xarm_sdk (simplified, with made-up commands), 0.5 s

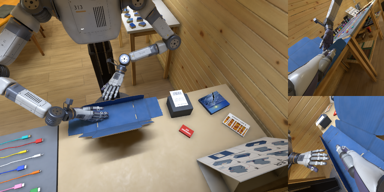R 333 -101 877, -84 40 -36, 53 69 -48, 29, tips 55 104 74, 26 143 97, 5 153 102, -19 146 96, -39 123 84. L 240 18 813, 26 -21 -94, -73 59 -33, 29, tips 55 -104 74, 27 -143 96, 5 -154 101, -14 -140 103, -40 -123 85. Base. Camera 919 12 1646, -58 18 -80, 28 96 2
right.set_servo_cartesian([333.0, -101.4, 877.2, -126.7, -53.0, 95.5])
right.set_gripper_position(258)
right.move_thumb(55.2, 104.1, 74.1)
right.move_index(26.3, 143.1, 96.8)
right.move_middle(4.5, 153.3, 102.1)
right.move_ring(-19.4, 145.7, 96.0)
right.move_little(-38.8, 123.4, 84.1)
left.set_servo_cartesian([239.8, 18.5, 813.0, -160.6, -0.1, -128.9])
left.set_gripper_position(261)
left.move_thumb(55.4, -104.1, 74.2)
left.move_index(26.5, -143.1, 96.4)
left.move_middle(4.6, -154.1, 101.1)
left.move_ring(-14.2, -140.0, 102.6)
left.move_little(-39.7, -123.2, 85.0)
base.move(0.0, 0.0, 0.0)

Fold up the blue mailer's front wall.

right.set_servo_cartesian([332.2, -105.0, 866.8, -119.9, -51.9, 90.2])
right.set_gripper_position(257)
right.move_thumb(55.3, 104.0, 74.1)
right.move_index(26.3, 143.0, 97.4)
right.move_middle(4.0, 152.7, 102.8)
right.move_ring(-24.9, 146.7, 94.4)
right.move_little(-57.5, 122.1, 79.9)
left.set_servo_cartesian([274.2, 25.3, 824.7, -179.9, 0.0, -128.9])
left.set_gripper_position(260)
left.move_thumb(55.0, -103.8, 74.2)
left.move_middle(4.5, -153.1, 101.6)
left.move_ring(-20.6, -149.0, 91.7)
left.move_little(-39.7, -123.3, 84.8)
base.move(0.0, -0.1, 0.0)
